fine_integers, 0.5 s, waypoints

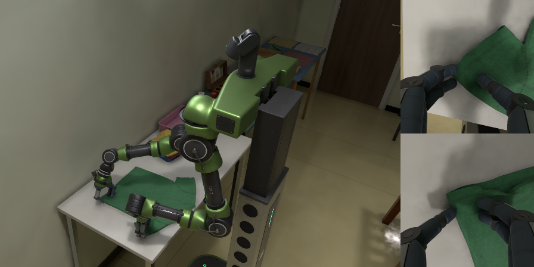R 598 166 20, -1 -8 -100, -14 -99 8, 30, tips 0 -24 145, 12 22 147, -12 23 147. L 311 231 20, -3 2 -100, 21 -98 -2, 27, tips 0 23 146, 12 -21 147, -12 -22 147. Base. Camera -393 1144 1328, 38 -74 -55, -86 -50 8
59771,16582,1982,30535,-2143,-138,2967,0,-2408,14516,1151,2241,14656,-1152,2296,14662,31102,23057,1959,-31036,-3233,508,2733,0,2277,14554,1151,-2150,14669,-1152,-2182,14660,0,0,0

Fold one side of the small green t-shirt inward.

59733,16592,1659,30538,-2149,-133,2990,0,-2434,14522,1152,2276,14665,-1151,2270,14626,31114,23044,1754,-31028,-3230,490,2742,0,2266,14511,1151,-2127,14622,-1152,-2160,14613,-5,-1,0
